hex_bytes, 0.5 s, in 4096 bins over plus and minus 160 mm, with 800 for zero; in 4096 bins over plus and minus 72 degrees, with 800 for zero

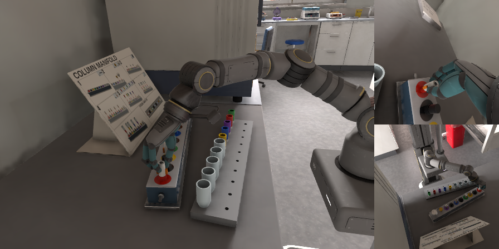R -74 335 468, -6 100 0, -81 -5 -58, 8, tips 14 26 105, 20 48 105, 6 46 102. Base. Camera 431, -2 44 90, 100 4 0

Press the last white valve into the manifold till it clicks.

7E98246F87F97FB801FFF800800800800800800800800800800800800
